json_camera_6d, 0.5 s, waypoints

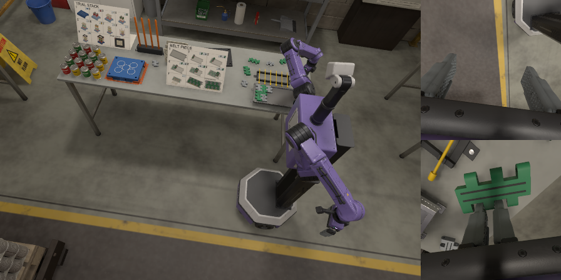R 703 -477 1982, -7 50 86, 73 -56 38, 13. L 517 371 1182, -7 50 86, 41 -77 48, 94. Base. Camera 1525, 7 -50 -86
{"right": {"position": [0.703, -0.477, 1.982], "rotation": [-0.680, -0.656, 0.327, 0.730, -0.564, 0.385], "gripper": 0.013}, "left": {"position": [0.517, 0.371, 1.182], "rotation": [-0.908, -0.390, 0.155, 0.414, -0.771, 0.484], "gripper": 0.094}, "base": [0.000, 0.000, 0.000]}

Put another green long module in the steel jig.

{"right": {"position": [0.704, -0.482, 1.976], "rotation": [-0.680, -0.656, 0.329, 0.730, -0.563, 0.388], "gripper": 0.000}, "left": {"position": [0.517, 0.371, 1.182], "rotation": [-0.908, -0.390, 0.155, 0.414, -0.771, 0.483], "gripper": 0.094}, "base": [0.000, 0.000, 0.000]}
